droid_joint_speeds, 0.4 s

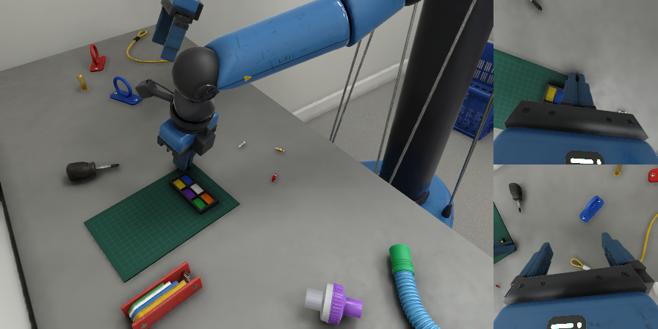R joints 6 0 114 0 -81 -172, 537 -268 930, 53 -7 -85, -22 -97 -6, 94. L joints -17 37 42 19 -67 119, 633 -28 820, 11 -36 -93, -95 -31 0, 5. Torso joints 727. Camera 803 490 1291, -37 -63 -68, -83 56 -6

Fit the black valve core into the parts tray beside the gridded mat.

[0.00, 0.00, 0.00, 0.00, 0.00, 0.00, 0.00, 0.02, -0.07, 0.27, -0.01, -0.21, 0.00, 1.00, 0.000]
